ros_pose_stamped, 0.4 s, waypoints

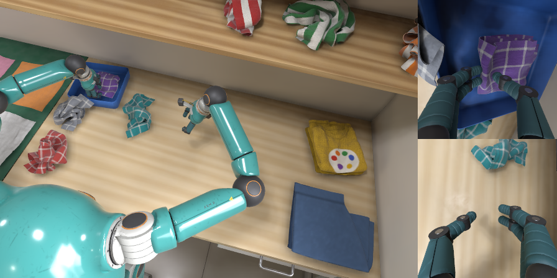R 553 -225 941, 12 43 -89, 99 5 16, 39, tips 0 -29 146, 12 27 147, -12 27 147. L 692 232 820, 31 3 -95, 94 10 32, 17, tips 0 18 146, 12 -17 147, -12 -16 147. Base. Camera -61 -413 1842, 53 8 -84, 24 -97 6
right_pose: {position: {x: 0.5526, y: -0.2250, z: 0.9414}, orientation: {x: -0.658, y: -0.717, z: -0.206, w: 0.106}}
right_gripper: {position: 0.0388}
right_thumb: {thumb_x: 0.0000, thumb_y: -0.0285, thumb_z: 0.1457}
right_index: {index_x: 0.0115, index_y: 0.0274, index_z: 0.1466}
right_middle: {middle_x: -0.0115, middle_y: 0.0274, middle_z: 0.1466}
left_pose: {position: {x: 0.6923, y: 0.2320, z: 0.8200}, orientation: {x: 0.661, y: 0.733, z: 0.120, w: 0.107}}
left_gripper: {position: 0.0171}
left_thumb: {thumb_x: 0.0000, thumb_y: 0.0177, thumb_z: 0.1460}
left_index: {index_x: 0.0115, index_y: -0.0166, index_z: 0.1470}
left_middle: {middle_x: -0.0115, middle_y: -0.0165, middle_z: 0.1468}
base: {forward: 0.0000, left: 0.0000, turn_left: 0.000}

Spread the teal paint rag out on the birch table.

right_gripper: {position: 0.0391}
right_thumb: {thumb_x: 0.0000, thumb_y: -0.0287, thumb_z: 0.1457}
right_index: {index_x: 0.0115, index_y: 0.0260, index_z: 0.1465}
right_middle: {middle_x: -0.0115, middle_y: 0.0270, middle_z: 0.1465}
left_pose: {position: {x: 0.6924, y: 0.2378, z: 0.8536}, orientation: {x: 0.661, y: 0.734, z: 0.119, w: 0.105}}
left_gripper: {position: 0.0214}
left_thumb: {thumb_x: 0.0000, thumb_y: 0.0198, thumb_z: 0.1455}
left_index: {index_x: 0.0115, index_y: -0.0188, index_z: 0.1466}
left_middle: {middle_x: -0.0115, middle_y: -0.0191, middle_z: 0.1465}
base: {forward: 0.0004, left: 0.0004, turn_left: 0.000}
